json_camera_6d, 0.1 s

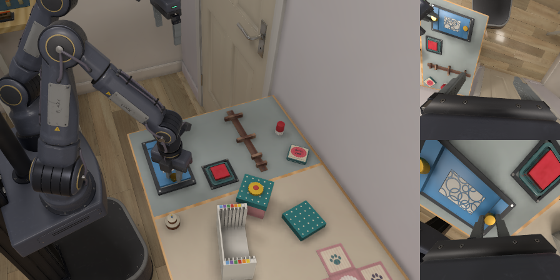R -111 111 1104, 0 65 76, 92 30 -26, 25. L -131 -337 1108, 0 65 76, -54 -64 55, 110. Base. Camera 1794, 0 -66 -76
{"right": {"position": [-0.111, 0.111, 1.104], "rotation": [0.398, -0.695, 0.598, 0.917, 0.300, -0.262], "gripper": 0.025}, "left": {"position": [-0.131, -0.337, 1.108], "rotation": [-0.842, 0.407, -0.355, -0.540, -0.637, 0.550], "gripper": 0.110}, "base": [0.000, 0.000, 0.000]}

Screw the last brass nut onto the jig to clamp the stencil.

{"right": {"position": [-0.111, 0.111, 1.104], "rotation": [0.777, -0.478, 0.411, 0.630, 0.586, -0.509], "gripper": 0.000}, "left": {"position": [-0.131, -0.338, 1.108], "rotation": [-0.842, 0.408, -0.354, -0.540, -0.637, 0.551], "gripper": 0.110}, "base": [0.000, 0.000, 0.000]}
